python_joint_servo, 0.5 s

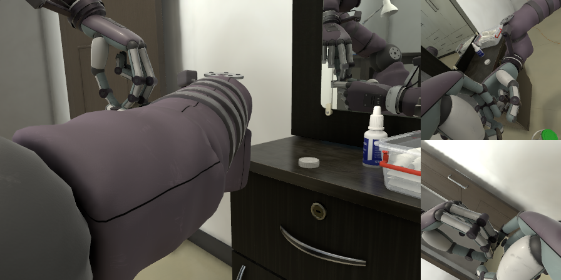R joints 84 75 88 106 1 42 1, 540 -199 707, -19 97 12, 98 20 0, 7, tips 17 27 137, 16 60 137, 7 37 66, -9 37 57, -23 35 52. L joints 1 52 60 95 -58 45 7, 553 -195 715, -3 -3 -100, -34 94 -2, 9, tips 17 -32 137, 23 -54 139, 7 -58 139, -9 -37 57, -23 -35 52. Torso joints 181. Camera 92 -680 789, 81 54 -21, 55 -84 -4
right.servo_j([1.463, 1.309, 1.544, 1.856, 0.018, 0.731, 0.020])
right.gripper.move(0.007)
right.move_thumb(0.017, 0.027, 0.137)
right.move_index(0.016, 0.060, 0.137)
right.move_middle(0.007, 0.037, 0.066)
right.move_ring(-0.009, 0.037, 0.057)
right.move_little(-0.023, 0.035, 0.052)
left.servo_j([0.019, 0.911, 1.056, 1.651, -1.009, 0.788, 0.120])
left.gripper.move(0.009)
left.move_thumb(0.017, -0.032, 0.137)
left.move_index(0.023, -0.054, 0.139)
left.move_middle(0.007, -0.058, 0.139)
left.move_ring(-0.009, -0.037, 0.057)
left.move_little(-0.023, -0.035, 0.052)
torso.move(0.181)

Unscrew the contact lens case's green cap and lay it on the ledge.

right.servo_j([1.466, 1.311, 1.544, 1.859, 0.019, 0.730, 0.019])
right.gripper.move(0.025)
right.move_thumb(0.015, 0.015, 0.139)
right.move_index(0.015, 0.075, 0.142)
right.move_middle(0.007, 0.035, 0.080)
right.move_ring(-0.009, 0.032, 0.070)
right.move_little(-0.022, 0.031, 0.063)
left.servo_j([0.020, 0.910, 1.053, 1.650, -1.011, 0.787, 0.121])
left.gripper.move(0.023)
left.move_thumb(0.014, -0.023, 0.139)
left.move_index(0.024, -0.059, 0.141)
left.move_middle(0.006, -0.060, 0.141)
left.move_ring(-0.009, -0.032, 0.070)
left.move_little(-0.023, -0.032, 0.063)
